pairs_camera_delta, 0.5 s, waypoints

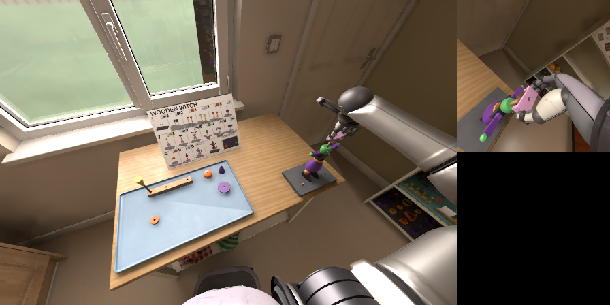R 397 -60 556, -3 60 80, 92 -30 25, 48, tips 13 7 104, 20 67 105, 6 68 105, -9 36 47. Base. Head -7 49. Camera 659, 0 -66 -75

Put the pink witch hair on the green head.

position x=-2 y=+13 z=+24 rotation rx=+0.6 ry=+0.7 rz=+0.8 grip=-15 thumb thumb_x=+1 thumb_y=+10 thumb_z=-1 index index_x=-1 index_y=-5 index_z=+0 middle middle_x=+0 middle_y=-4 middle_z=-1 ring ring_x=+0 ring_y=+0 ring_z=+0 | base forward=+0 left=+0 turn_left=+0.0
